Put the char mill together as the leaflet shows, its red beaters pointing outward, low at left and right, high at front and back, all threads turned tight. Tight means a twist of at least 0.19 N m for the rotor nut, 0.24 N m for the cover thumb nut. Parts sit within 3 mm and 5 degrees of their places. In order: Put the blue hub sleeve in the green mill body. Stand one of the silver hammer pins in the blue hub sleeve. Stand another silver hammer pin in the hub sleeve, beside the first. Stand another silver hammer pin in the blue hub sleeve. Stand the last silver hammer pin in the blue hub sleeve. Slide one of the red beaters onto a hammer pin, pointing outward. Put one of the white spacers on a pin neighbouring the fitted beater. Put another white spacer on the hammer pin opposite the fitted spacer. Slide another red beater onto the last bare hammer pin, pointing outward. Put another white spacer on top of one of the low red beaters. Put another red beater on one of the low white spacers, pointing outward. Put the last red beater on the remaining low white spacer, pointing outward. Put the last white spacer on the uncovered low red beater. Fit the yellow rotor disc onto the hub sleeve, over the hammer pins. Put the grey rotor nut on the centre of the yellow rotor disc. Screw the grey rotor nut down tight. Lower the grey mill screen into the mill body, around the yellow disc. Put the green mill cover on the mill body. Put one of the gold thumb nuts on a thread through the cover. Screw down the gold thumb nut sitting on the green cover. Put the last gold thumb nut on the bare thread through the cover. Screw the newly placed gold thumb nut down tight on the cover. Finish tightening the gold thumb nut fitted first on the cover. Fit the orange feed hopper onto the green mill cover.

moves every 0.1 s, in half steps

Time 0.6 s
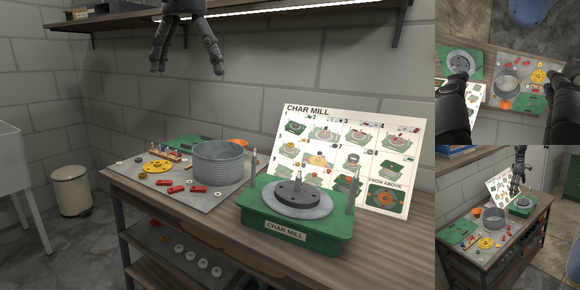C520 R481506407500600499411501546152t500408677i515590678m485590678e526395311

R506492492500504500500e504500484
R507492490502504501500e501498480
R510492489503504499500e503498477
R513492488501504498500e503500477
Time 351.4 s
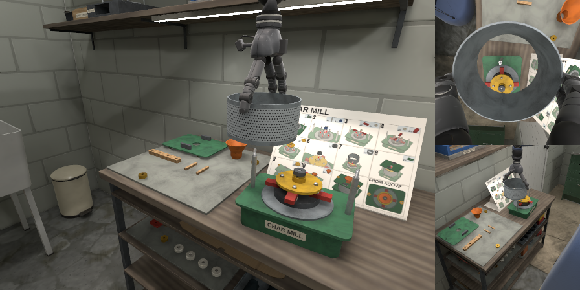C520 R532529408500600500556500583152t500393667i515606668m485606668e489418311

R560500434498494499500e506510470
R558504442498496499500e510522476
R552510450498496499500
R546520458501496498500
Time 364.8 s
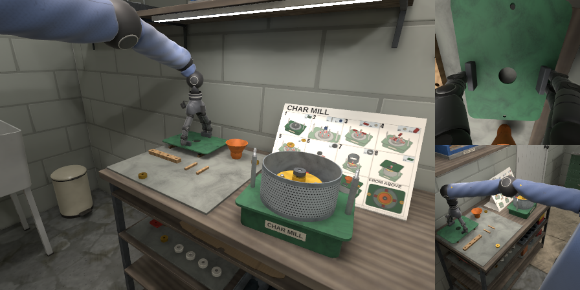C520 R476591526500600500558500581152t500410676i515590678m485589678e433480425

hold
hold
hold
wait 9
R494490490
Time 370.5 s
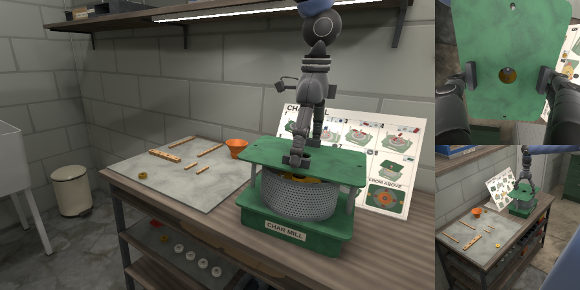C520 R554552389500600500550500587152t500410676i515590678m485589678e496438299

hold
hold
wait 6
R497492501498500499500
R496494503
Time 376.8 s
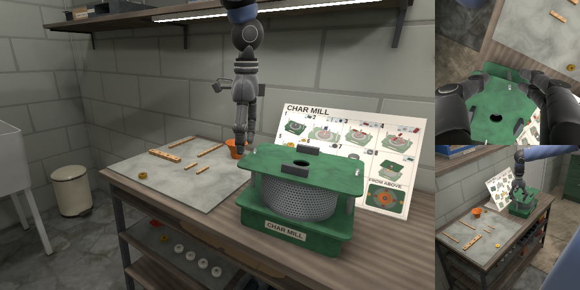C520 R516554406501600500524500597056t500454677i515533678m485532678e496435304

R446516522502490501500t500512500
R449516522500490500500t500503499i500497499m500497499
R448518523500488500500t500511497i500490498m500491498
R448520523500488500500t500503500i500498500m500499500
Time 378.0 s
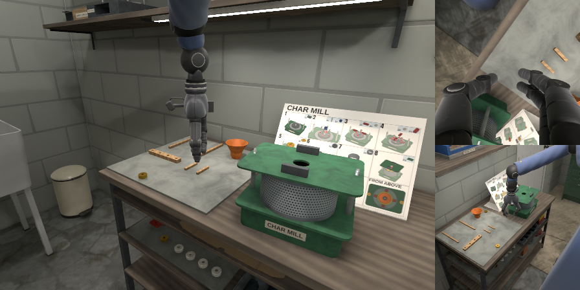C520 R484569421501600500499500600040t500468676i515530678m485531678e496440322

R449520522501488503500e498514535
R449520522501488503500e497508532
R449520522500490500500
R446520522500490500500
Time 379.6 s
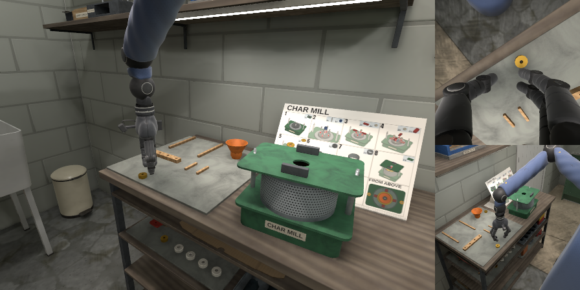C520 R442589440500600500467500594040t500468676i515530678m485531678e488451358

R463518515500492500500
R468516515500492500500
R474512512
R479508507500496500500
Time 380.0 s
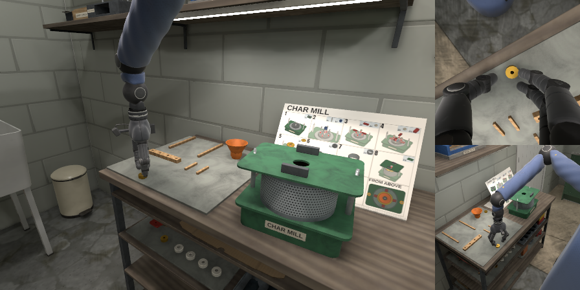C520 R435593443500600500462500593040t500468676i515530678m485531678e486454364

R485506504
R492504503
R495502502
hold
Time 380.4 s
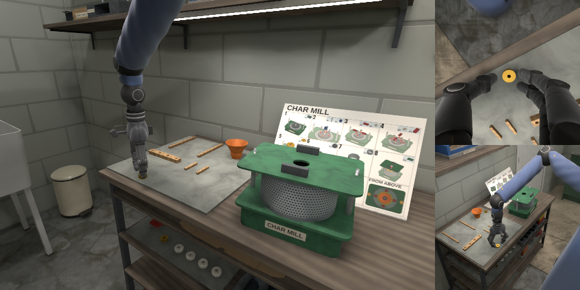C520 R433595444500600500461500592040t500468676i515530678m485531678e486455366

hold
hold
hold
R498498499
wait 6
R498498499
hold
hold
hold
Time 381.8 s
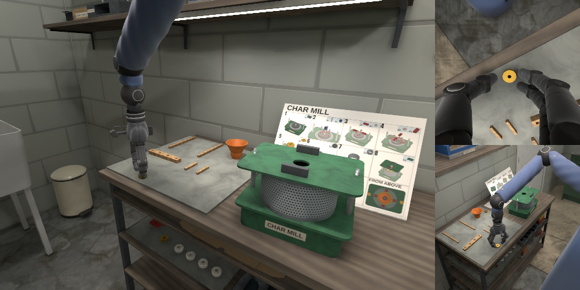C520 R433595444500600500461500592040t500468676i515530678m485531678e486455366

R498512504e500508504
R498524504e497512510
R498524504e498516508
R498516504e501516503
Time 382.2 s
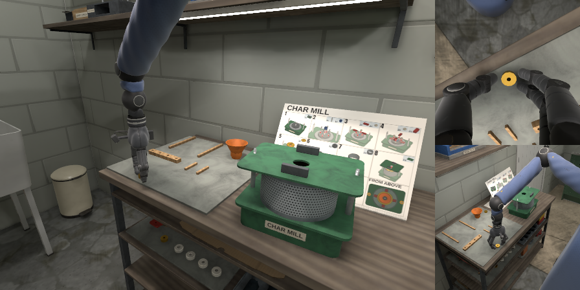C520 R433600444500600500461500592040t500468676i515530678m485531678e485457368

R497508501e502514501
hold
hold
hold
Rt500504500i500495500m500495500
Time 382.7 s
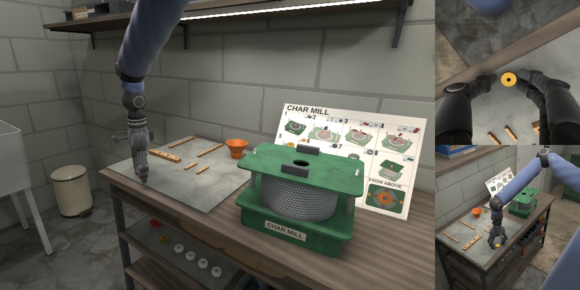C520 R433600444500600500461500592040t500468676i515530678m485531678e485458368

hold
hold
Rt500504500i500495500m500495500
Rt500504500i500496500
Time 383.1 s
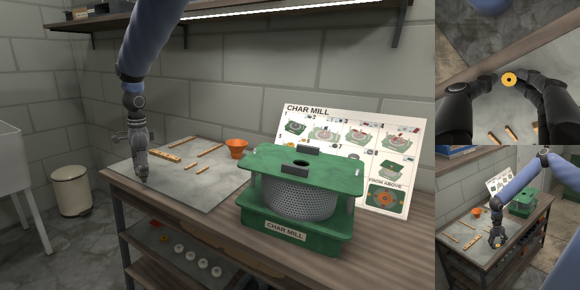C520 R434600444500600499461501592032t500471676i515525678m485525678e485458368

Rt500504500i500496500m500496500
Rt500505500i500495500m500495500
hold
Rt500505500i500495500m500495500
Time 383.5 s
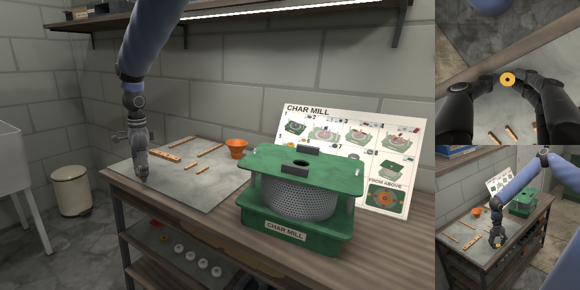C520 R434600444500600499461501592025t500473677i515521678m485520678e485458368

Rt500505500i500495500m500495500
Rt500503499i500499499m500499499
Rt500506498i500497499m500497499
Rt500510496i500495497m500495497
Rt500511497i500494498m500494498
R498500499503498499500i500494498m500494498
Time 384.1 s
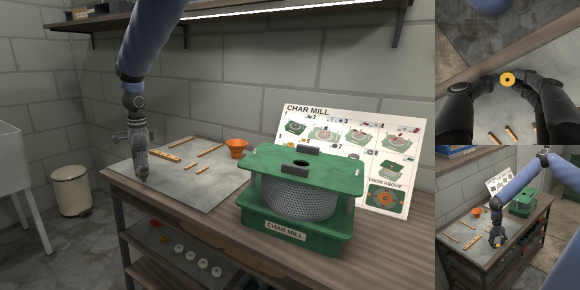C520 R434600444500600499461501592022t500474676i515519677m485518677e485458368

R501496498
R509490496502494501500i500493498
R521482490502488501500
R532472485500482500500
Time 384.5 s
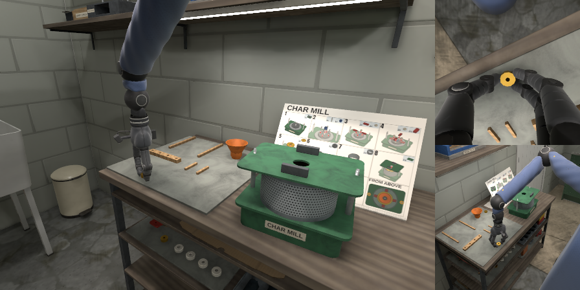C520 R437598443500600500455500589022t500475676i515520678m485519678e486456365

R544464479500476500500
R555458476500470500500
R569452469498464499500e514454445
R580446466498458499500e511444438
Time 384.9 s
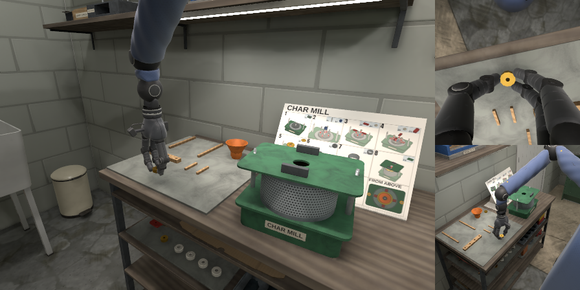C520 R451588437500600500434500575022t500475676i515520678m485519678e490448354

R588440463501452498500e511446429
R594440460501450498500e511452425
R597438459498450499500e506450429
R597440459498448499500e511476425
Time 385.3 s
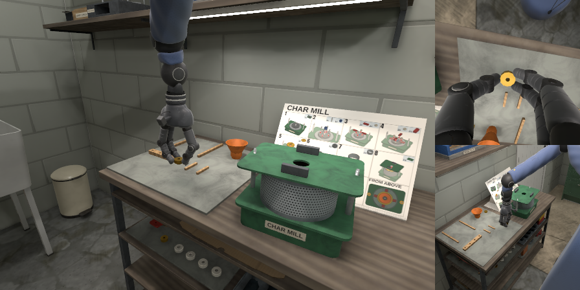C520 R472576428500600501411499545022t500475676i515520678m485519678e492436338

R597440459499448497500e514492422
R597442457499448497500e515506425
R597440459498448499500e511502434
R595442458498450499500e502484443
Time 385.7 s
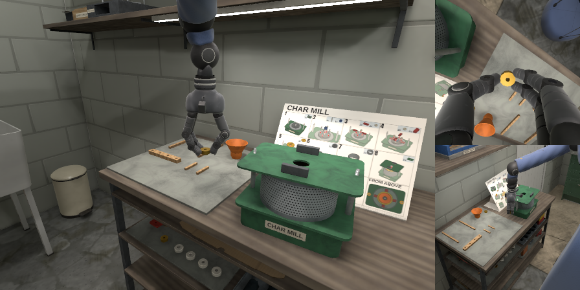C520 R494564419499600501400499507022t500475676i515520678m485519678e495434320

R595444458499450497500e495470457
R591452461497450496500e495478466
R585458464499454497500e504506466
R577468467499460497500e505514471
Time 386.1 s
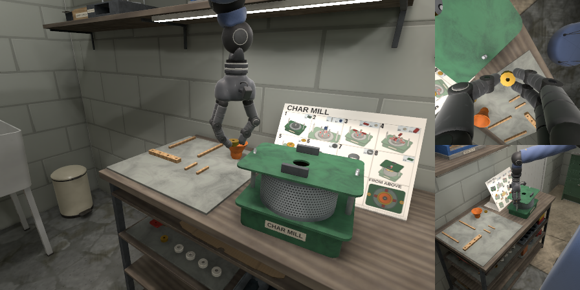C520 R514554411499600501404500472022t500475676i515520678m485519678e494430310

R566478470499464497500e501502485
R551484478499470497500
R537488485499478497500
R526496488498486499500
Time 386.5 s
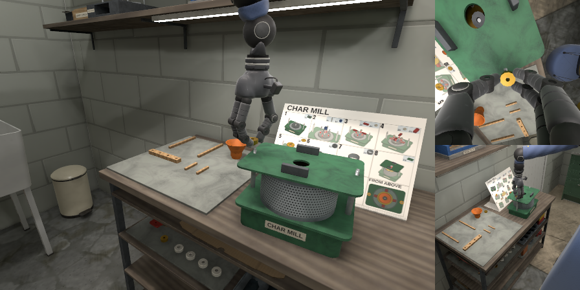C520 R525552406500600500412500453022t500475676i515520678m485519678e494429307

R515500492498492499500
R506502496499496497500
R498498499501498498500
R496496500
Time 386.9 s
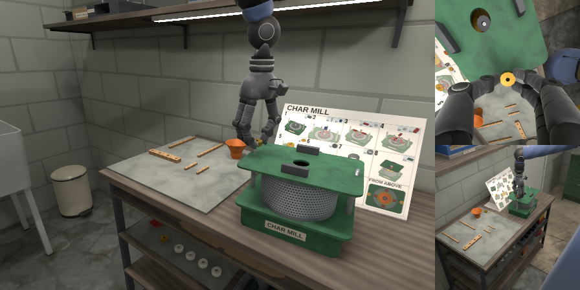C520 R527552405500600500413500450022t500475676i515520678m485519678e494430307

hold
hold
hold
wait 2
R495502502497500501500
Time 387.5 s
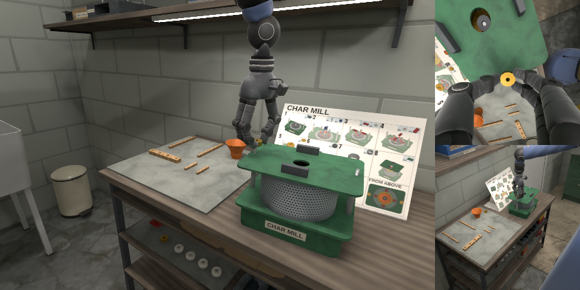C520 R527553405500600500413500450022t500475676i515520678m485519678e494430306

R492508503496500503500
R494510504
R497508501
R498508499
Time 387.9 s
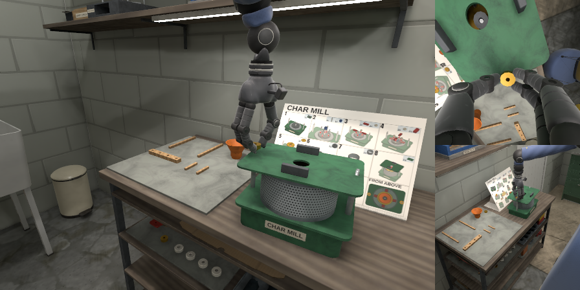C520 R526555406499600499413498450021t500475676i515520678m485519678e494431309

R498508499
R497506501
R496502500
hold
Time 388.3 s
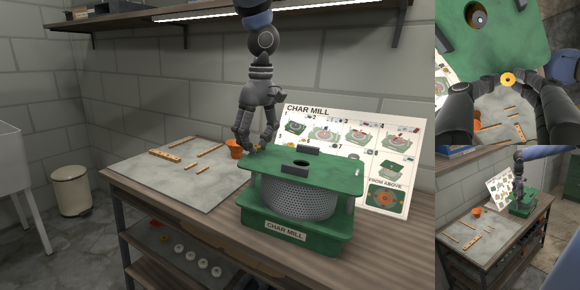C520 R526557406499600499413498450021t500475676i515520678m485519678e495432309

R497502501500506500500
R497502501500538500500
R498500499500574500500e509526496
R498502499502590501500
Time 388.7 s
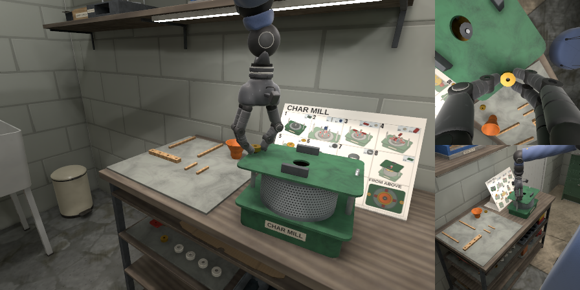C520 R527557406499600499401498485021t500475676i515520678m485519678e495434308

R498500499502594501500e509530491
R498500499500594500500
R497502501500586500500
R497500501500554500500
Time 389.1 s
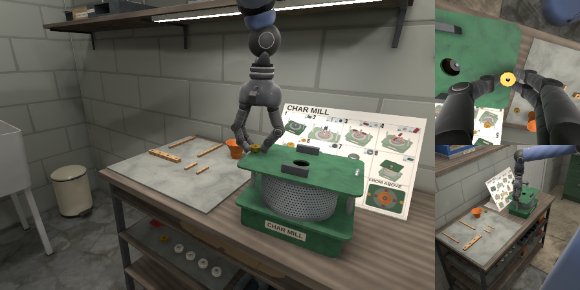C520 R527557405499600501412498547021t500476676i515520678m485519678e497440305

R497500501500520500500
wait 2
Rt500504499i500496499m500497499
Rt500501500i500499500m500499500
Rt500498500i500501500m500502500
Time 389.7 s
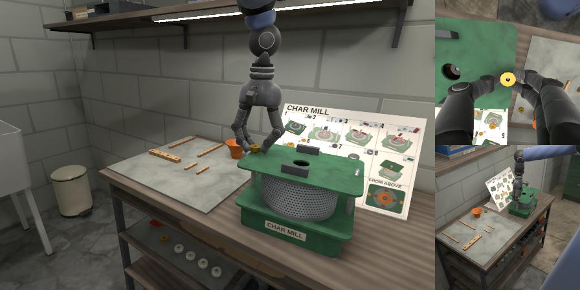C520 R527557405498600501413498550022t500475676i515520678m485519678e497441305

Rt500497500i500503500m500503500
Rt500496500i500504500m500504500
Rt500492500i500509500m500510500
Rt500495500i500510500m500510500
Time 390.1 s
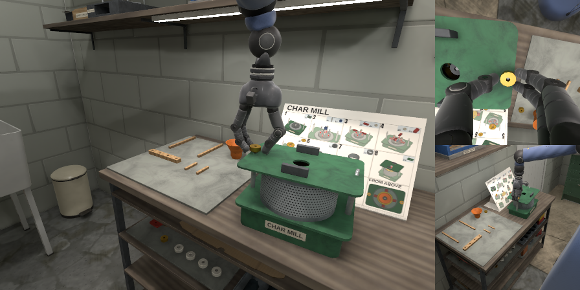C520 R527557406498600501413498550032t500470677i515525678m485524678e497441305

Ri500507500
Ri500502500
hold
R496496516
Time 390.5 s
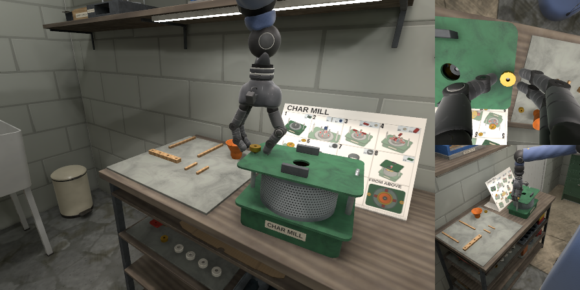C520 R527557406499600501413498550042t500467677i515532678m485531678e497441305

R498494544499500497500e498496548
R487494554
R466496541499500497500
R468498511
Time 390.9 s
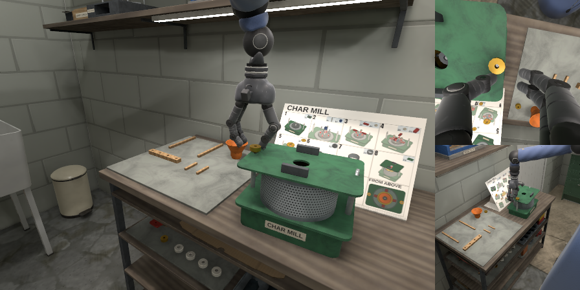C520 R524557415500600500413500550042t500467677i515531678m485531678e497440313

R496496482
R510496462
R503498448
R484496452
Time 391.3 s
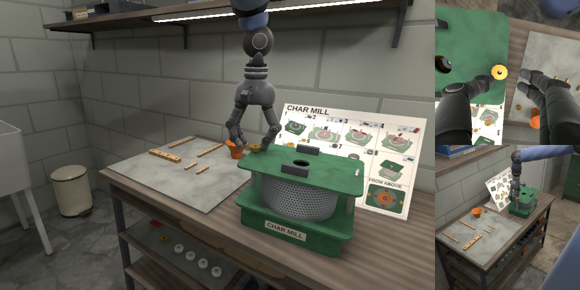C520 R525557409500600500413500549045t500464677i515531678m485531678e497440307

R467496463t500504499e500500469
R456496480t500505499
R453498496t500506499
R472498497t500507499
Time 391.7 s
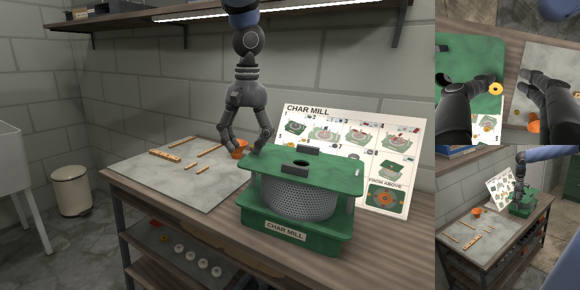C520 R517557404501600500413500550045t500464677i515531678m485531678e497439301

R508496484
R538494487t500504499
R553494511t500499500
R545496540t500498500
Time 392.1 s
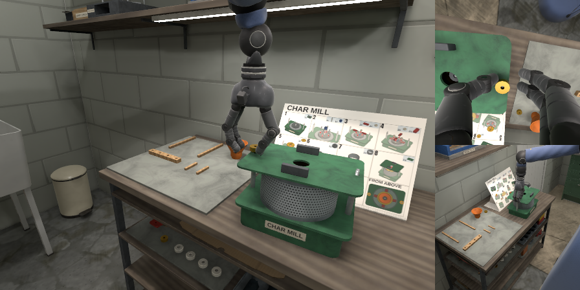C520 R524557403500600500413500550039t500470676i515531678m485531678e497440302

R522498564e500502572
R492498561t500498500e498500562
R467496539e498502535
R469498509
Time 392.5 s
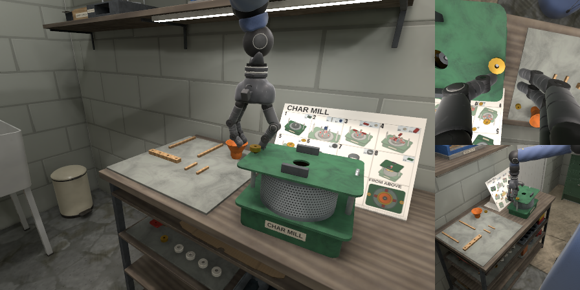C520 R524557415500600499413500550042t500467676i515531678m485531678e497439313

R496496482
R509498464t500501500
R502498452
R484498452
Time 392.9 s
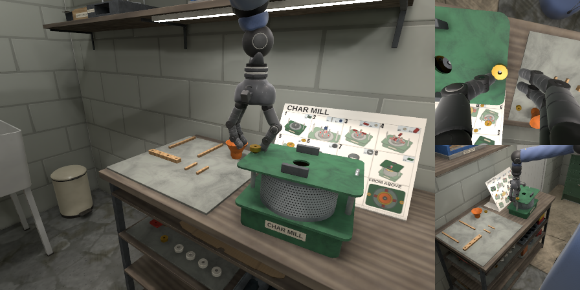C520 R525557409500600500413500549045t500464677i515531678m485531678e497440307

R467496463t500504500
R456498480t500505499
R453498496t500506499e501500494
R470498496t500507499
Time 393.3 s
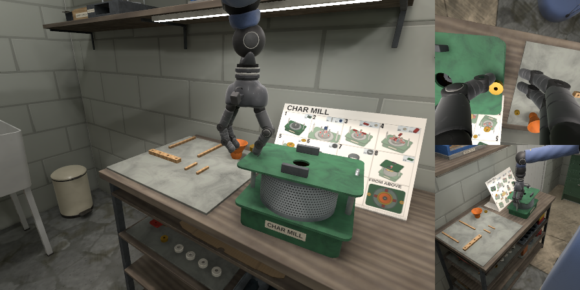C520 R517557403500600500413500550045t500464677i515531678m485531678e497440301

R505494485t500507499
R538496487
R553496511t500499500
R544498542t500497500
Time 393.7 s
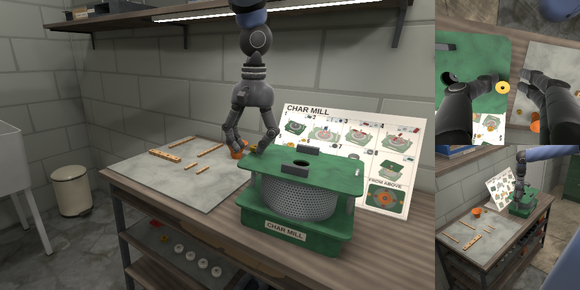C520 R524557403500600500413500550039t500470676i515531678m485531678e497440302

R522498564e499502573
R494496562e497500564
R467496539e499502533
R469498509
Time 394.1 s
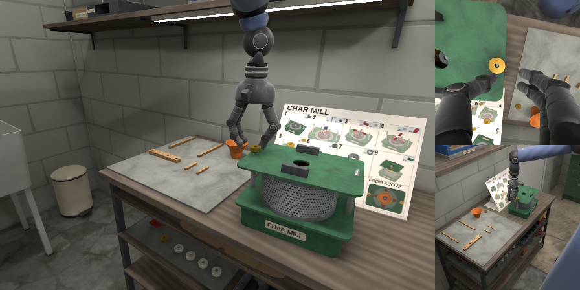C520 R524557415500600500413500550041t500467676i515531678m485531678e497439313

R494496481
R509498464
R503498450
R484496452t500502500
